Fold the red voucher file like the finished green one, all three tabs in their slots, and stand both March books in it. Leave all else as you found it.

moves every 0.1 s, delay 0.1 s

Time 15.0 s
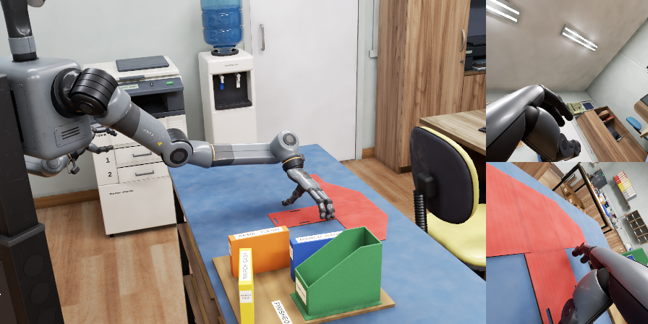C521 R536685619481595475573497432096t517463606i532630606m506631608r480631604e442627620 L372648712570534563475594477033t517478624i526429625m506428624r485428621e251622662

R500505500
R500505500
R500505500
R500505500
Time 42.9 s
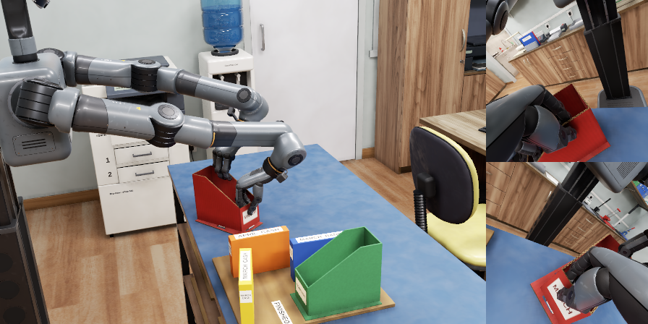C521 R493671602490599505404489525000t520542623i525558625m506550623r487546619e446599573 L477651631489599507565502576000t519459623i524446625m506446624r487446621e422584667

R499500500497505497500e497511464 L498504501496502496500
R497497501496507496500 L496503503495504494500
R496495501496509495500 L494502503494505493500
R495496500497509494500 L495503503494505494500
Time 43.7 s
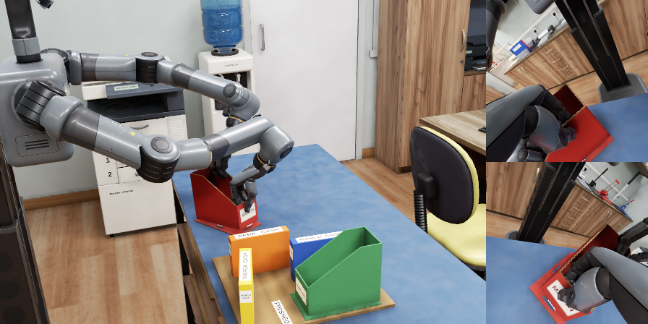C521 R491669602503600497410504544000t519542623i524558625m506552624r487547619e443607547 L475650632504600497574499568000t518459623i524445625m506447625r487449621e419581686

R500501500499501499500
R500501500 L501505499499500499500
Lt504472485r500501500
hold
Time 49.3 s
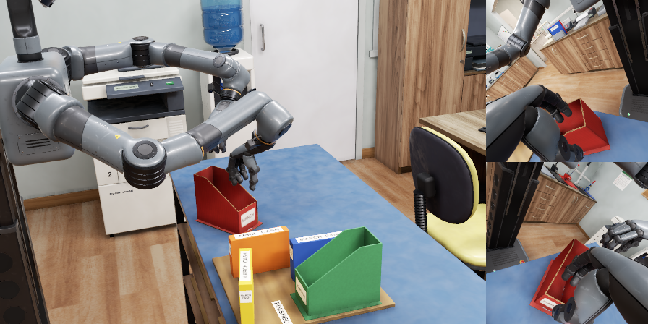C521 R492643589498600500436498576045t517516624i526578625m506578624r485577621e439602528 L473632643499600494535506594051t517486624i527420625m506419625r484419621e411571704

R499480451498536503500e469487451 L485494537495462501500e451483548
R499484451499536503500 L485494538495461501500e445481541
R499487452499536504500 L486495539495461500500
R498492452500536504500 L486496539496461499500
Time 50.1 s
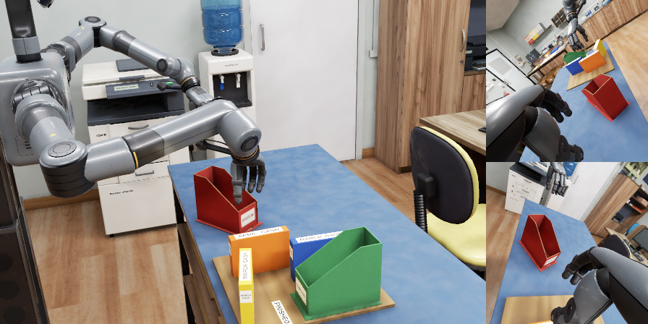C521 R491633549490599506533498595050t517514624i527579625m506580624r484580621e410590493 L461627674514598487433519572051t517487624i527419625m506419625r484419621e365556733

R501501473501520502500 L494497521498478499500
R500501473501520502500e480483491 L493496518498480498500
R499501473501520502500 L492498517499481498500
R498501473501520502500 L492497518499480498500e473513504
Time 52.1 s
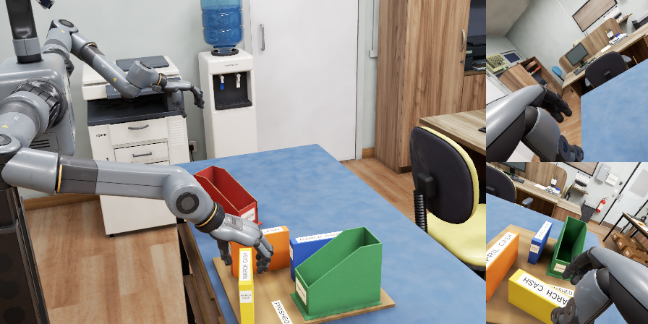C521 R491651502500597524600500500049t517514624i526579625m506580624r485579621e380580483 L448622712530594518420535452051t517487624i527419625m506419625r484419621e338557733

R501521499
R500513500
hold
hold
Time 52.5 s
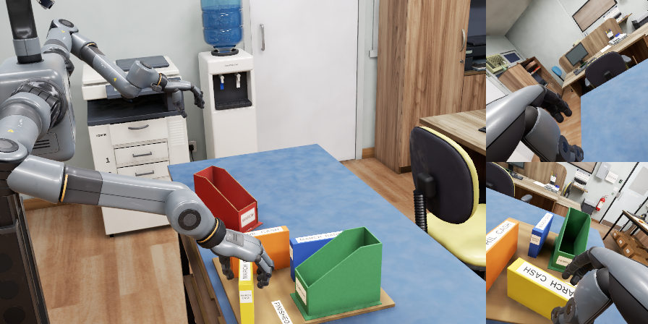C521 R491659501500597524600500499048t517515624i526579625m506579624r485579621e381583484 L448622711530594518419535452051t517487624i527419625m506419625r484419621e338557733

Rt500503500i500497500m500497500r500497500
Rt500505500i500495500m500495500r500495500
Ri500495500m500495500r500495500
Rt500504500i499495500m500495500r500495500
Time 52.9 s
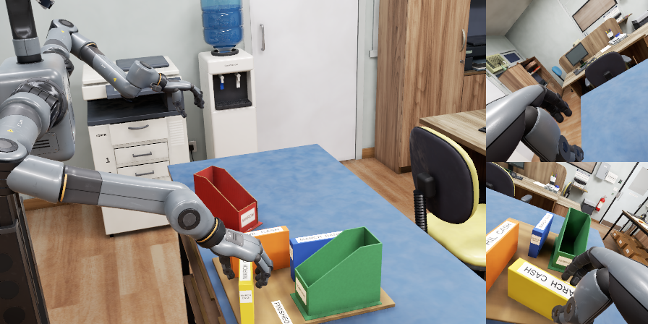C521 R491659502501597524600500499041t517518624i526575625m506576624r485575621e381583484 L448622712530594518420535452051t517487624i527419625m506419625r484419621e338557733

Rt500504500i499494500m500495500r500495500
Rt500504500i499494500m500495500r500495500
Rt500504500i499494500m500495500r500495500
Rt500504500i499494500m500495500r500495500
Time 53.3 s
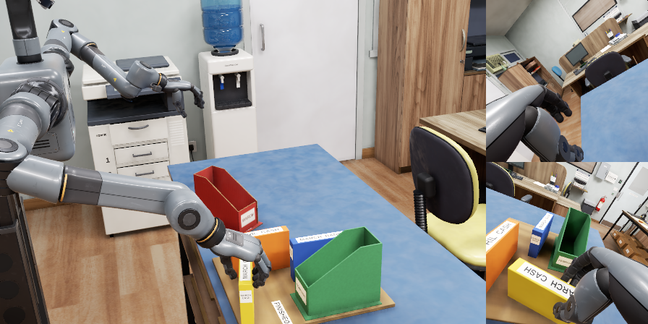C521 R491659502501597524600500499030t517522624i525569625m506569624r485569621e381583484 L448622712530594518419535452051t517487624i527419625m506419625r484419621e338557733

Rt500504500i500500499m500495500r500495500
Rt499500500m500495500r500495500
Rt500507499i500494499m500499500r501494500
Rt502523493i499485496m500495497r500497499
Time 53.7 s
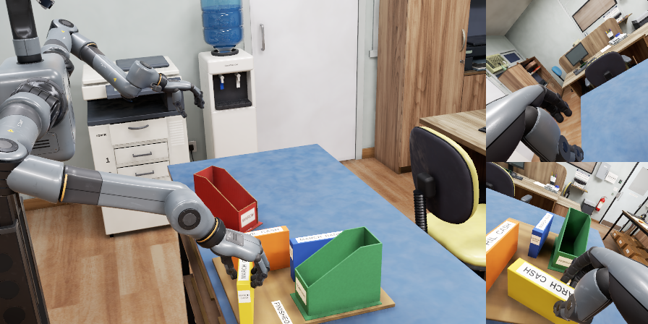C521 R491659502501597524600500499026t517523624i525567624m506565625r486564621e381583484 L448622712530594518419535452051t517487624i527419625m506419625r484419621e338557733

Rt504537486i498478493m500491496r500495498
Rt504540482i498477491m500490495r501493498
Rt504540483i498476491m500489496r500494498
hold
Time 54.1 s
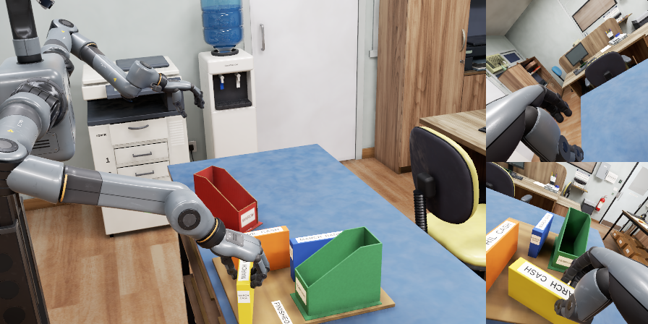C521 R491659501500597524600500499022t517526623i525564624m506564624r486564621e381583484 L448622711530594518419535452051t517487624i527419625m506419625r484419621e338557733

Rr501493498
Rt505540482
hold
R500498500
R500487500502500500500
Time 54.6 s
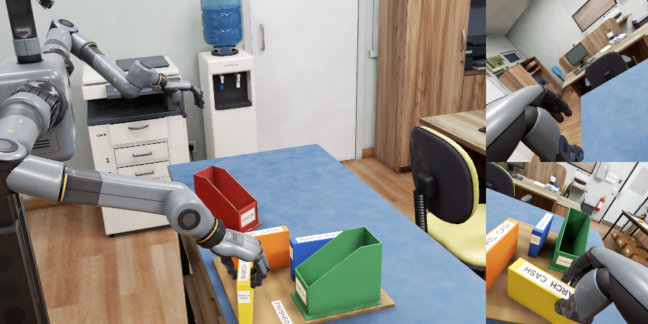C521 R491659501500597524600500499022t517526623i525564625m506564624r486564622e381583484 L448622711530594518419535452051t517487624i527419625m506419625r484419621e338557733

R500473500505500500500
R500461500504500500500
R499455500503500500500e492492499
R499453501e493490499
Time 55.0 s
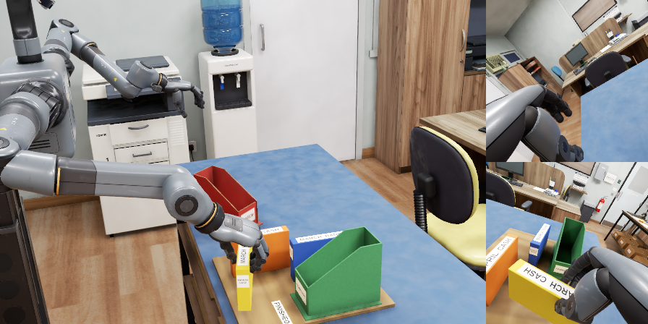C521 R491646501501596529600500499022t517526623i525564625m506564624r486564622e379582483 L448622711530594518419535452051t517487624i527419625m506419625r484419621e338557733

R499455503
R499460511500497500500
R499465521500495500500
R498472535500492500500
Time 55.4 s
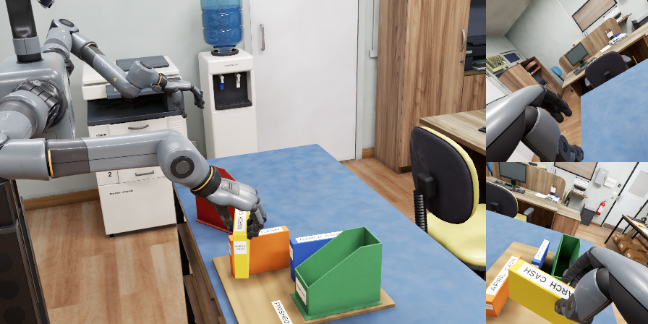C521 R490628505500596530600500501022t517526623i525564625m506564624r486564622e376579483 L448622711530594518419535452051t517487624i527419625m506419625r484419621e338557734

R497479546500489500500e508492500
R497485553500487501500e512490500
R496490556501487501500e514489501
R496492559501486500500e517486502
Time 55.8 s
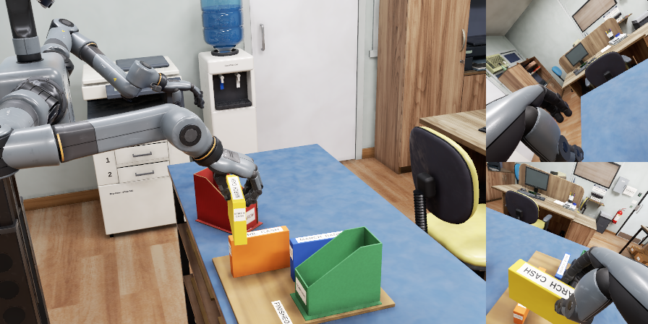C521 R489620525494596529598500518022t517526623i525564625m506564624r486564622e379576483 L448622711530594518419535452051t517487624i527419625m506419625r484419621e338557733

R496493561501485500500e522482504
R496494562500485500500e526474507
R496495563500486500500t506539483i498475490
R496497563501486500500
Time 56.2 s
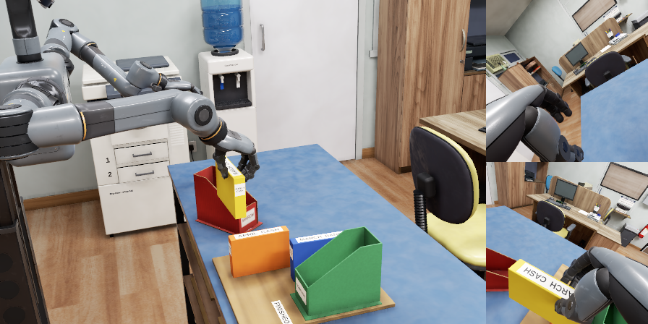C521 R486618552488596526592501539022t517526623i525564625m506564624r486564622e389567485 L448622711530594518419535452051t517487624i527419625m506419625r484419621e338557734

R495498563501485500500
R496498562501485500500e537439542
R497498561501486500500
R496500561501487500500
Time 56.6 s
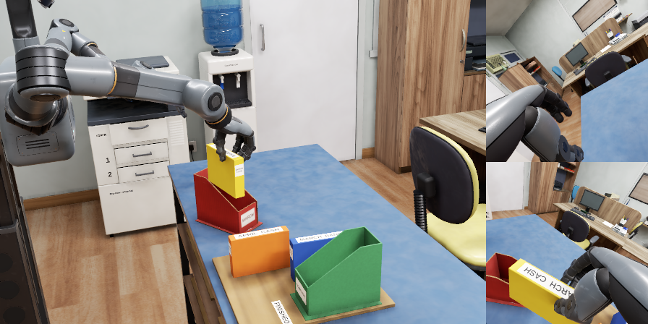C521 R484618579482596523581501559022t517526624i525564625m506564624r486563621e404544498 L448622711530594518420535452051t517487624i527419625m506419625r484419621e338557733

R497499559501487500500
R497499559501486500500
R497499557501487500500
R498499537501492500500
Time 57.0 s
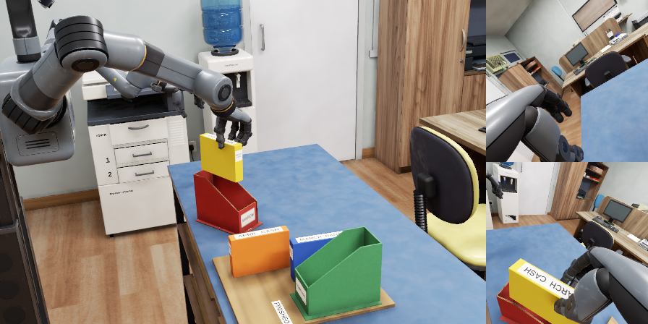C521 R482618601478596520569501572022t518526624i525564625m506564624r486563621e418535517 L448622712530594518419535452051t517487624i527419625m506419625r484419621e338557733

R499498513501497499500
R500497500
L498498498500500500500
hold
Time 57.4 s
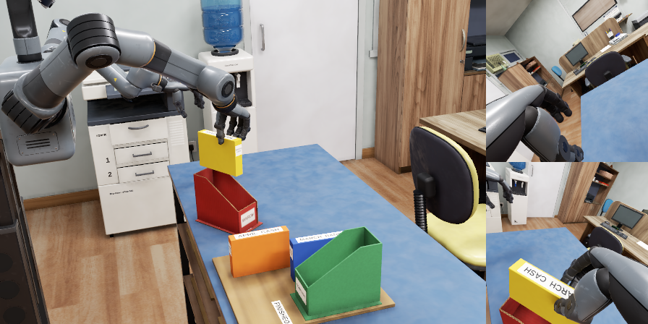C521 R481618611477596518563501577022t518526624i525564625m506564624r486563621e422535523 L448622712530594518419535452051t517487624i527419625m506419625r484419621e338557733

L500500500
hold
R500499502
hold
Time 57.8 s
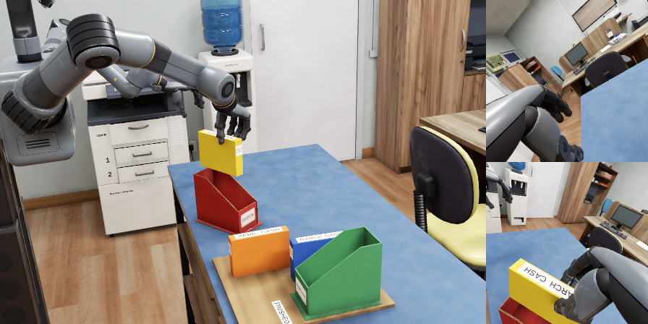C521 R481618611477596518564500577022t518526624i525564625m506564624r486563621e422535523 L448622712530594517419535452051t517487624i527419625m506419625r484419621e338557733

hold
hold
hold
hold
R500500500 L500502500
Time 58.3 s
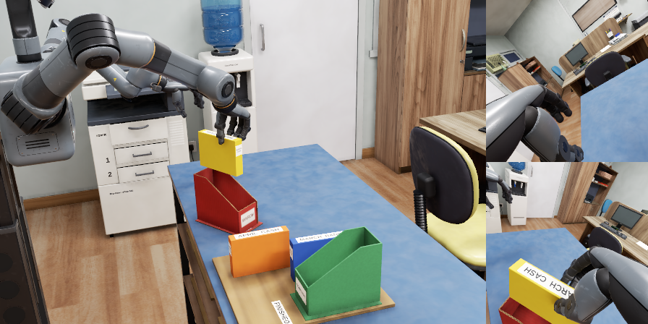C521 R481618611477596519564500577022t518526624i525564625m506564624r486563621e423535523 L448622711530594517419535452051t517487624i527419625m506419625r484419621e338557733

R500505500e500507500 L500506500e500506500
R500512500e500514500 L500512500e500513500
R500518500e500520499 L499519500e499519500
R500522500e501522500 L500524500e501522501
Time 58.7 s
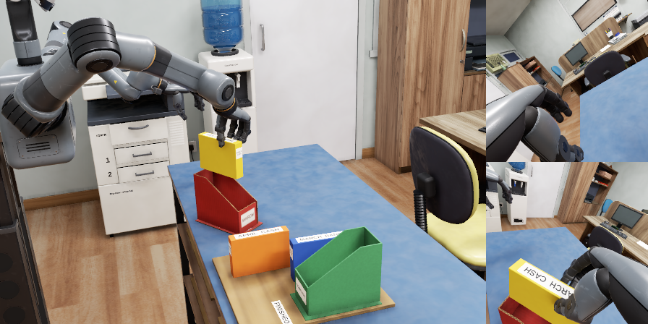C521 R481621611477596519564500577022t518526624i525564625m506564624r486563621e423538524 L448625712530594517419535452051t517487624i527419625m506419625r484419621e338560733

R500524500e501522500 L500526500e502523501
R500522500e501521500 L500522500e501521500
R500519500e500520500 L499520500e499520500
R499518499e500520499 L499519500e499520500
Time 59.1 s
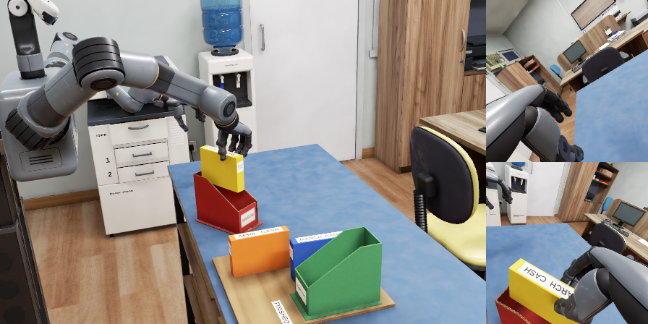C521 R482631611477596519564500577022t518526624i525564625m506564624r486563621e423547524 L448636711530594517419535452051t517487624i527419625m506419625r484419621e339569734

R499518499e500520499 L499519500e500520500
R499519500e500520500 L500519500e500519500
R500518500e500520500 L500519500e500520500
R500517500e500520499 L500518500e499519500
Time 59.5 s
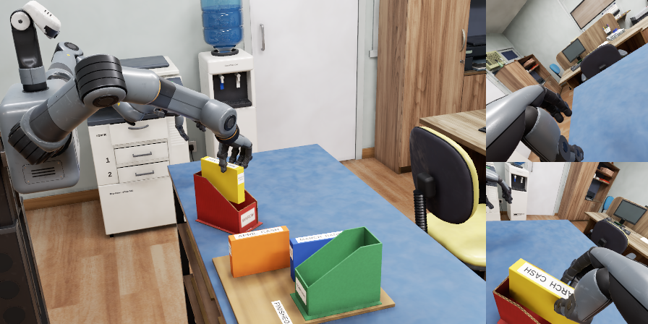C521 R481640611477596519564500577022t518526624i525564625m506564624r486563621e423556524 L448644711530594517419535452051t517487624i527419625m506419625r484419621e339578734

R500518500e500520500 L499520500e500519500
R499519500e500521500 L499520500e500520500
R499517500e499520499 L500518500e499520500
R500513500e498519498 L500514500e498518499
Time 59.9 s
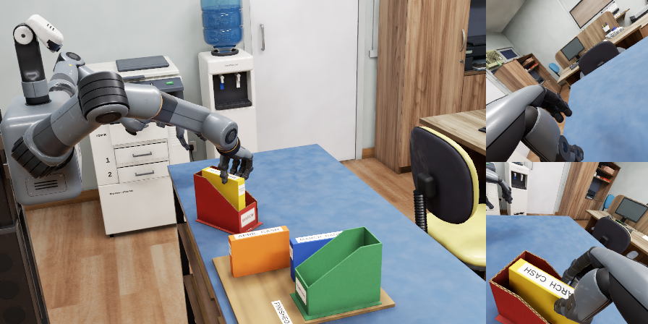C521 R481649611477596519564500577022t518526624i525564625m506564624r486563621e423564524 L448653712530594517419535452051t517487624i527419625m506419625r484419621e339587734

R500507500t504539483i498474489m500491497e499513499 L499508500e498511499
hold
hold
hold
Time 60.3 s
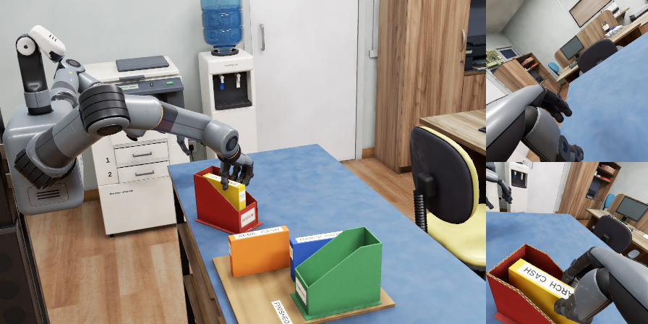C521 R482653611477596519564500577022t517526624i525564625m506564625r486563621e423570523 L448657712530594517419535452051t517487624i527419625m506419625r484419621e338592733

R500500500500500501500
L500500500
R500503498498499502500
R501510496494497505500
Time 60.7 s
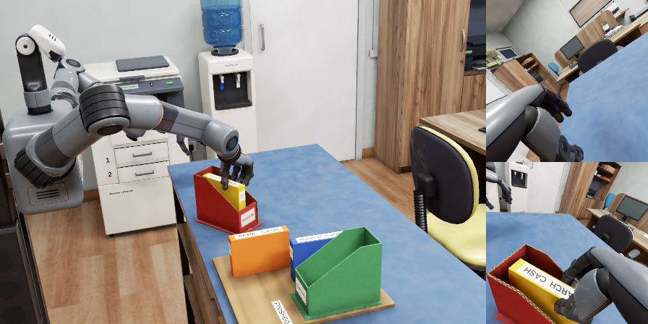C521 R482653611477595519564501577022t517526624i525564625m506564625r486563621e423570523 L448657712530594517419535452051t517487624i527419625m506419625r484419621e338592733

R502514497493496506500
R502514498495497505500e510512505
R501511499497499503500e508514499
R500509499e504510497
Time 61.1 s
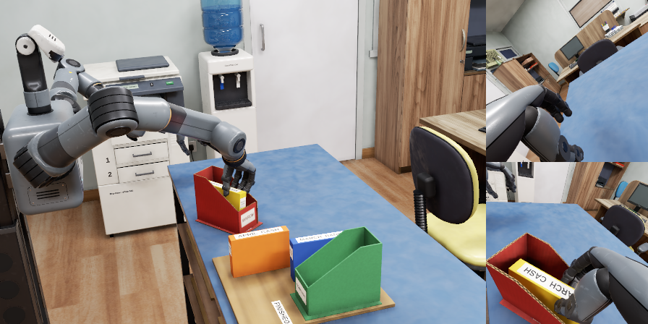C521 R482658610469595509560512580022t517526624i525564625m506564625r486563621e427573527 L448657712530594517419535452051t517487624i527419625m506419625r484419621e338592733

R499506499e502505499
Re501502499
hold
hold
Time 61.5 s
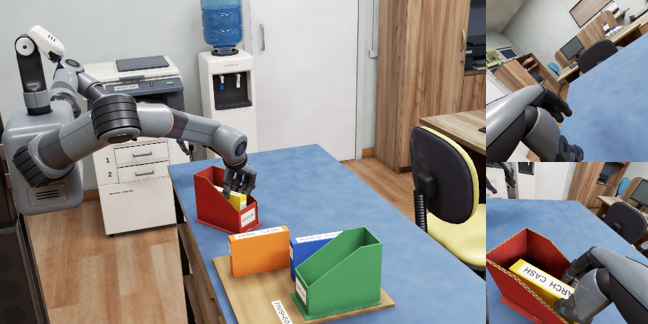C521 R482660609469595508560513579022t517526624i525564625m506564625r486563621e428576526 L448657712530594517420535452051t517487624i527419625m506419625r484419621e338592733

hold
R499504500t502521494i499486495m500495498r500497499
R500504500t500501500i500499500m500499500r500499500
R500504500t500499500i500501500m500501500r500501500
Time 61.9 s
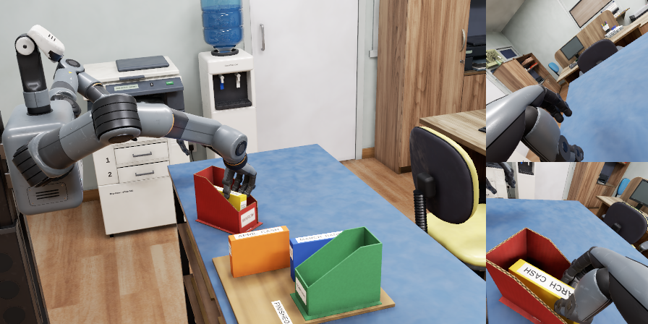C521 R482660610469595508560513579022t517525624i525564625m506564625r486563621e428576526 L448657711530594517419535452051t517487624i527419625m506419625r484419621e338592733

Rt500499500i500502500m500502500r500502500
R500503500i500503500m500503500r500503500
Rt500498500i500503500m500503500r500503500
Rt500495499i501506499m500508500r499508500
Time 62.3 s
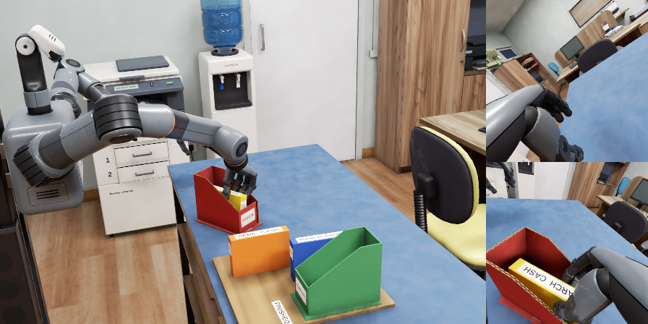C521 R482661610468595508560513579027t518523624i525567625m506565624r486565621e428576526 L448657712530594517419535452051t517487624i527419625m506419625r484419621e338592733

Rt499496499m500509500
Ri500503500m500510501r500504500
R500500500t499495501m500511501 L501499500
R500496500t499493501m500511501e500497499 L501495500e500495500
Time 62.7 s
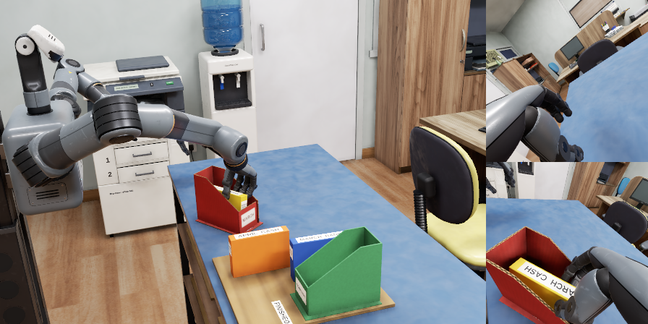C521 R482661609468595508560513579028t517525622i526572625m506568623r485572621e428576526 L448657711530594517419535452051t517487624i527419625m506419625r484419621e338592733

R500489501t499492502i500499500e501490499 L500488500e500487500
R499481501t499492502m500508502e501482500 L499481500e500481500
R499476500t499493501e500478500 L499476500e499478500
R499473499t501500500m500496500e499477499 L499474500e499477499
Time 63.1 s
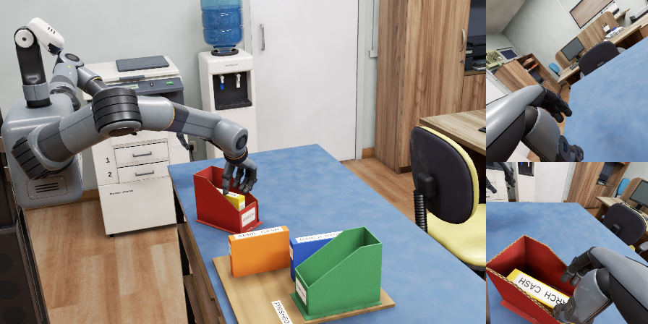C521 R482655610468594508560513579040t516518624i526572625m506578625r485572621e428572526 L448650712530594517419535452051t517487624i527419625m506419625r484419621e338587733

R500475499t501504499m500493499e499478499 L500475500e499477499
R500478500e500479500 L501478500e500479500
R500480500e500479500 L500480500e500480500
R500480500t500501500e500479500 L499480500e500479500
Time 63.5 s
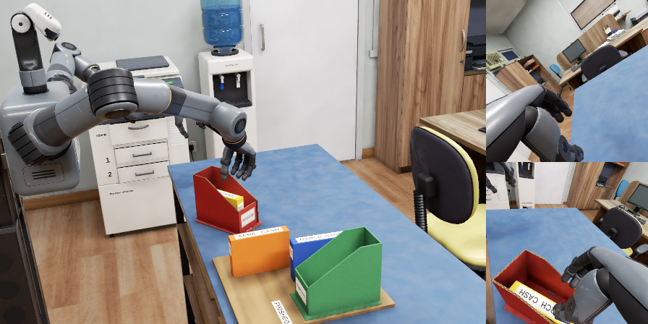C521 R482644610468594508560513579035t517521623i526572625m506572625r485572621e428562526 L448640712530594517419535452051t517487624i527419625m506419625r484419621e337577733

R500479500e500479500 L500479500e500478500
R500480500e500480500 L500479500e501479500
R500480500e500480500 L500480500e500480500
R500480500e500480500 L500481500e500481500
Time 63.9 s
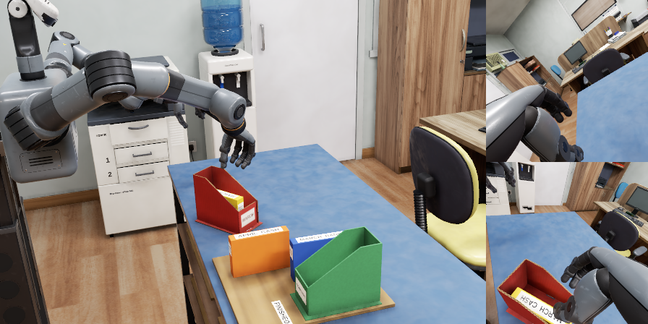C521 R482635610468594508560513579034t517522623i526572625m506572624r485572621e428553526 L448630712530594517419535452051t517487624i527419625m506419625r484419621e337568733

R500480500e500480500 L500481500e500481500
R500483500e501481501 L500482500e501481500
R500488500e502482502 L500487500e503483501
R500494500e502490501 L500493499
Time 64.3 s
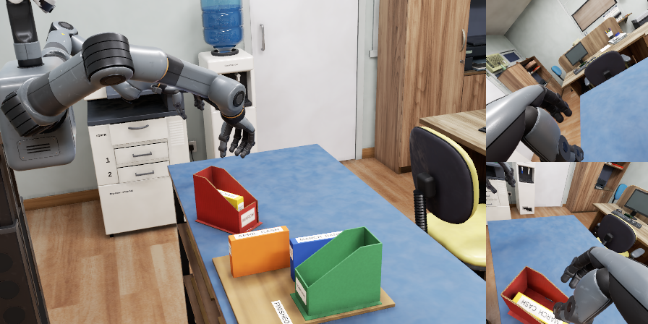C521 R482627610468594508560513579034t517522623i526572625m506572624r485572621e428544526 L448622712530594517419535452051t517487624i527419625m506419625r484419621e337559733

hold
hold
hold
L500499500
R499499498499501500500t500498500i500502500m500502500r500502500
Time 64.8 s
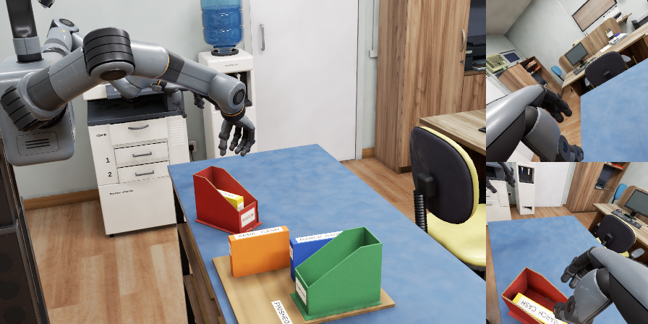C521 R482626610468594508560513579034t517522623i526572625m506572624r485572621e429542526 L448622711530594517419535452051t517487624i527419625m506419625r484419621e338557733

R498501479499510498500t500493500i501508500m500507500r499508500
R497503454499521496500t500492500m500508500
R495503440500527495500m500505500 L499499499
R494503439501528496500
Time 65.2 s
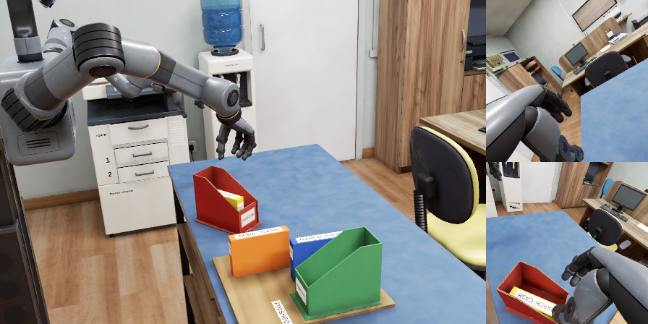C521 R482627604471595510568513572042t517518623i526577625m506577625r485577621e423538520 L448622712530594517419535452051t517487624i527419625m506419625r484419621e338557733

R494503450501524497500e465503465
R496503463500519498500
R498503468499516498500
R498502468499515497500
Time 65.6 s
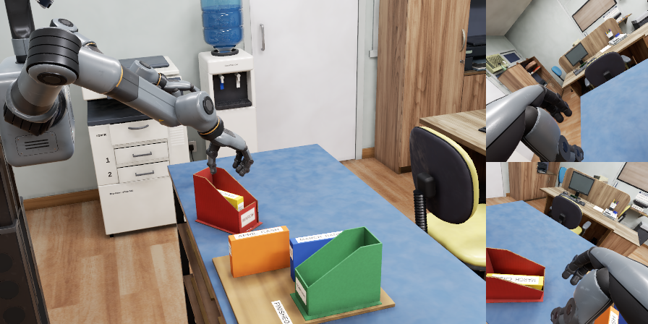C521 R480628578483596521592507539050t517514623i527580625m506580625r484580621e407539503 L448622711530594517419535452051t517487624i527419625m506419625r484419621e338557733

R497502469499515498500e471571459
R497503471500514498500e474571472
R498503472500514498500e476553485
R499502471499515498500
